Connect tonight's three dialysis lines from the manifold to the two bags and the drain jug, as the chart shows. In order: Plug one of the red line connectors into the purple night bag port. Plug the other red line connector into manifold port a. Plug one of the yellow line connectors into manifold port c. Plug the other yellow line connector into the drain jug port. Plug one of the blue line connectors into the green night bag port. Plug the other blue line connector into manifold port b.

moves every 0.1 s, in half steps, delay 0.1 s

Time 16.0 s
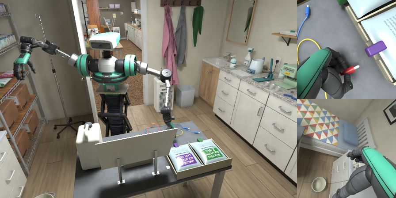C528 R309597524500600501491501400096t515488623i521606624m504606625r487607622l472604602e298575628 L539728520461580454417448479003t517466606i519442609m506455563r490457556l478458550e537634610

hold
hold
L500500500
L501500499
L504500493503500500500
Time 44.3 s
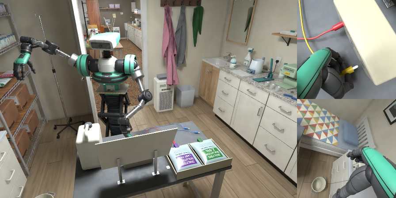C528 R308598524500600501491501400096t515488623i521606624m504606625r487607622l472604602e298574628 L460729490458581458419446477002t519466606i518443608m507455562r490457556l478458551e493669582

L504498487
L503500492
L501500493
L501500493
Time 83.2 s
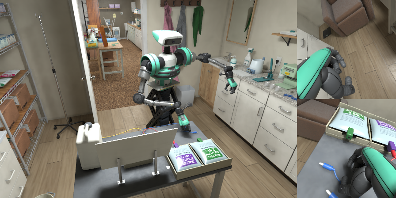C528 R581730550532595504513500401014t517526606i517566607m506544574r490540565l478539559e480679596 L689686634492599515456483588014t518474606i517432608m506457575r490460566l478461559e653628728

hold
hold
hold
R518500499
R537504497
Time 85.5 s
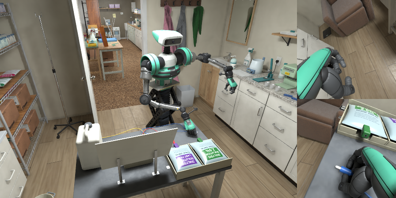C528 R594740550533594504513500401007t519530606i518562607m506543574r490540566l478539559e494683598 L689686635492599515456483588014t518474606i517432608m506457575r490460566l478461559e653628728

Rt499502501
Rt499500501i500496501
Rt499502499i500497498m500500499r500500499
Rt500507496i501493495m500500497r500500497l501500498
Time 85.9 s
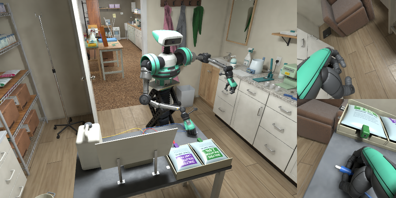C528 R594740550533594504513499401004t518532606i518559608m506543574r490540566l478539559e493682597 L689685635492599515456483588014t518474606i517432608m506457575r490460566l478461559e653628728

Rt500511494i502490493
Rt500510496i502490495m500500497r500500497l501501497
Rt500510496i502489496m500500497r500500497
Rm500500497l501500498
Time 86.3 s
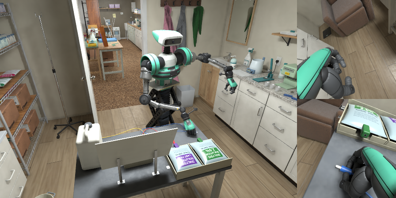C528 R593740550533594504513499401001t519534605i519558606m506543571r490540563l479540557e493682597 L689685635492599515456483588014t518474606i517432608m506457575r490460566l478461559e653628728

R499502499m500500497r500500497l500500498
R499496499501502501500
R499478496506514500500m500500497r500501497l500500498
R497460491511528500500t501508496i502491495m500500497r500501497l500501498
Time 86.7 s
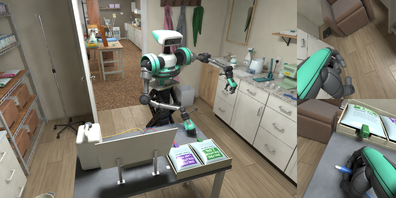C528 R593740550532595504511500401001t518534606i519558608m506543568r490540560l479540554e493682597 L689686635492599515456483588014t518474606i517432608m506457575r490460566l478461559e653628728

R494456489520544500500t501507496i501492495m500500497l500501498
R493462484524558499500t501506497i501493496m500501497r500501498l500501498
R493472482527564496500t501507496i501492495
R493482479526566492500t501509496i502490495r500501499l500501499e551500506
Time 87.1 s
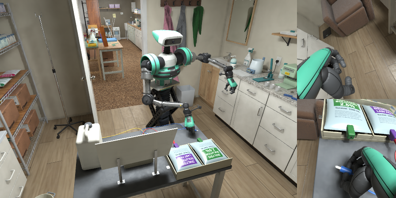C528 R592731547535593506477515404002t518534606i519558608m506544564r490541557l478541552e499683599 L689685635492599515456483588014t518474606i517432608m506457575r490460566l478461559e653628728

R493488479524566487500t501510495i501489494r500501499e538492490
R492490480523566486500i501489494m500501500e528488480
R490492482521566482500r500501499e516486473
R490496482519566479500t502508496i502491495e511490480
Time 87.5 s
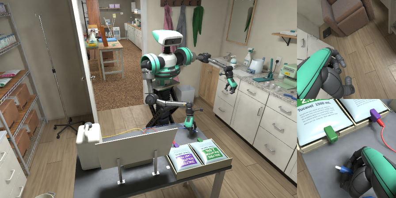C528 R591729542546589502438534429002t518534606i518558607m506545563r490542556l478542551e508682598 L689686634492599515456483588014t518474606i517432608m506457575r490460566l478461559e653628728

R490502484514564480500t502507497i502492496e507494490
R493504487511558480500t501503498i501495498m500500499e507498496
R494508489507546482500e504502504
R496510493504534487500
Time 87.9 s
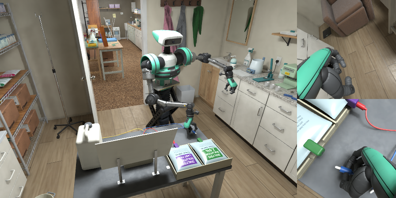C528 R590729538557581487421550466003t518534606i519559608m506545562r490543556l478542551e509681595 L689686634492599515456483588014t518474606i517432608m506457575r490460566l478461559e653628728

R497508497501518493500
hold
hold
hold
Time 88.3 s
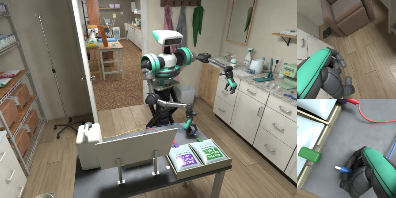C528 R590730538559579481420554475003t518534606i518559608m506545562r490543556l478542551e510682597 L689685635492599515456483588014t518474606i517432608m506457575r490460566l478461559e653628728

hold
hold
hold
hold
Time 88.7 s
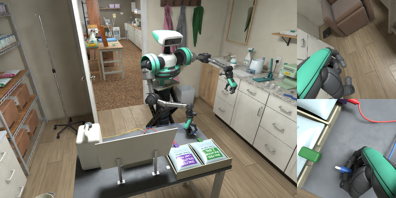C528 R590730538559579481420554475003t518534605i518559608m506545562r490543556l478542551e510682597 L689686634492599515456483588014t518474606i517432608m506457575r490460566l478461559e653628728

hold
hold
hold
hold
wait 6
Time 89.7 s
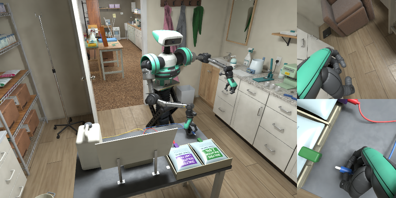C528 R590730538559579481420554475003t518534605i518559608m506545562r490543556l478542551e510682597 L689686634492599515456483588014t518474606i517432608m506457575r490460566l478461559e653628728

hold
hold
hold
hold
hold
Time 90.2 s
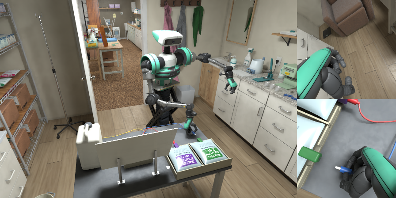C528 R590730538559579481420554475003t518534605i518559608m506545562r490543556l478542551e510682597 L689686634492599515456483588014t518474606i517432608m506457575r490460566l478461559e653628728

hold
hold
Rt501503499i501494496m500500501
hold
hold
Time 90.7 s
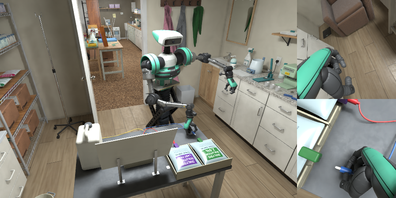C528 R590730538559579481420554475003t518534606i518559608m506545562r490543556l478542551e510682597 L689686634492599515456483588014t518474606i517432608m506457575r490460566l478461559e653628728

hold
hold
hold
hold
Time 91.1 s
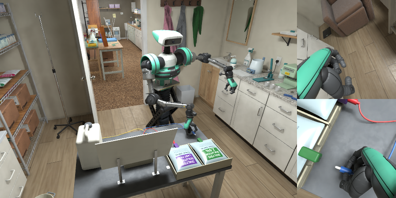C528 R590730538559579481420554475003t518534606i518558608m506545563r490543556l478542551e510682597 L689686634492599515456483588014t518474606i517432608m506457575r490460566l478461559e653628728

hold
hold
hold
hold
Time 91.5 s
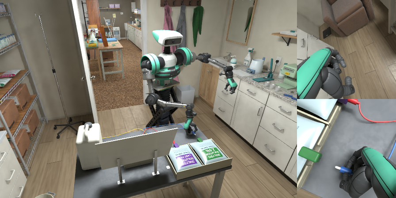C528 R590730538559579481420554475003t518534606i518558607m506545563r490543556l478542551e510682597 L689686634492599515456483588014t518474606i517432608m506457575r490460566l478461559e653628728

hold
hold
R503500489501504501500
R507500476504510501500
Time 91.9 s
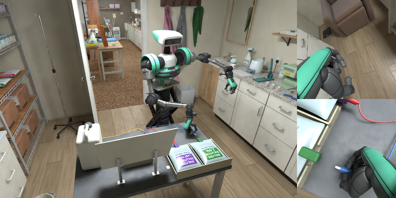C528 R590730537559579481419554475003t518534606i518558607m506545563r490543556l478542551e510682597 L689686634492599515456483588014t518474606i517432608m506457575r490460566l478461559e653628728

R512498466504512501500
R512500463504510501500
R510500468503506500500
R506500475500504500500
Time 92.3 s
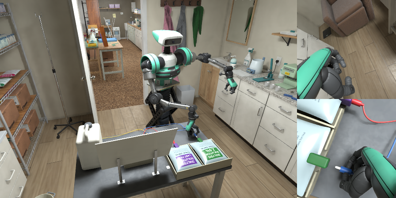C528 R592730530556580479417554483003t518533606i518558607m506545563r490543556l478542551e516679594 L689686634492599515456483588014t518474606i517432608m506457575r490460566l478461559e653628728

R503498483
R503498489
R503498492
R501500493
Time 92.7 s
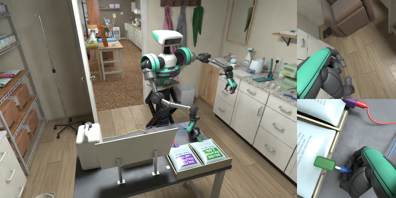C528 R593730527556580478417554484003t518533606i518558607m506545563r490543556l478542551e519677592 L689685635492599515456483588014t518474606i517432608m506457575r490460566l478461559e653628728

R503500494
R503500494
R501498496i501495498
Rt501504498i501494497
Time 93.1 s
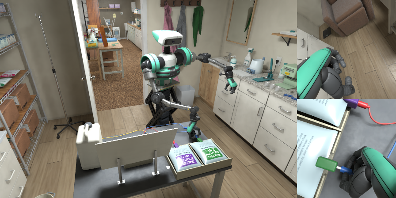C528 R593730526556580478417554484003t518534606i518558607m506545563r490543556l478542551e520676591 L689685635492599515456483588014t518474606i517432608m506457575r490460566l478461559e653628728

Rt501505498i501493497
Rt502507497i502492496
Rt502510495i502489494r499500500
R500500497503502500500t503517490i504483489r500500501
R501500496503504500500t503522487i504479486
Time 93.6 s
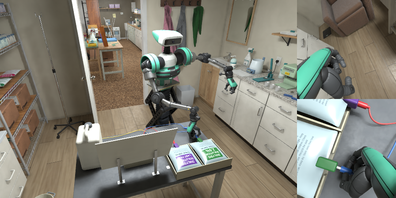C528 R593730526556580478417554484003t518534606i518558607m506545563r490543556l478542551e520676591 L689685635492599515456483588014t518474606i517432608m506457575r490460566l478461559e653628728

R503500494504506501500i505480486
R503498492504508501500t504522487i505479486r500501500
R503498489506510503500t504522487
R503498486507512501500
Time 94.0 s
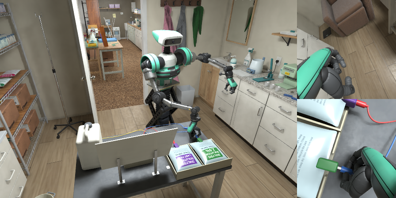C528 R593730525554581478416553490002t518535605i519557607m506545563r490543556l478542551e522675590 L689685635492599515456483588014t518474606i517432608m506457575r490460566l478461559e653628728

R504500484510514501500
R504500482508514503500
R504500482508514503500
R504498479507514501500
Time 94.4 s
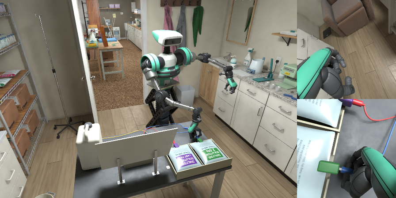C528 R594730524551583478415552501001t516535605i519558607m506545563r490543556l478542551e527671588 L689685635492599515456483588014t518474606i517432608m506457575r490460566l478461559e653628728

R506498475507512501500
R507498473504508501500t506521487r499500499
R507498476501504501500
hold
